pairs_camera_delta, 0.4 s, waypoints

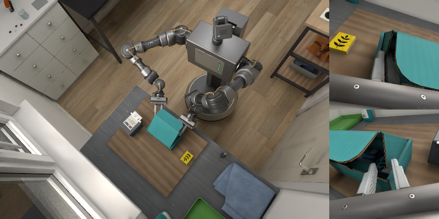R -43 34 1454, -5 100 1, -98 -6 17, 28. L 101 159 1390, -51 84 19, -80 -54 27, 2. Base. Camera 1478, -14 -31 -94

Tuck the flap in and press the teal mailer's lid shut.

R: position x=-16 y=-50 z=-24 rotation rx=+2.5 ry=-4.7 rz=-4.2 | L: position x=+0 y=+1 z=+3 rotation rx=+0.7 ry=+0.4 rz=-0.7 grip=+1 | base forward=+0 left=+0 turn_left=+0.0
